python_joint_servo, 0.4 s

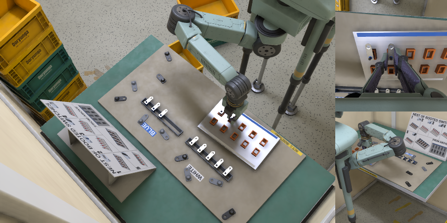R joints 58 106 -75 136 -68 88 -101, 532 78 55, 0 0 -100, -1 100 0, 14. Torso joints 619. Base. Camera 1084 375 1376, -27 -35 -90, -68 73 -8
arm.servo_j([1.009, 1.855, -1.307, 2.374, -1.187, 1.539, -1.757])
arm.gripper.move(0.014)
torso.move(0.619)
base.move(0.000, 0.000, 0.000)

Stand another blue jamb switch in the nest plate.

arm.servo_j([1.003, 1.859, -1.314, 2.373, -1.188, 1.541, -1.753])
arm.gripper.move(0.028)
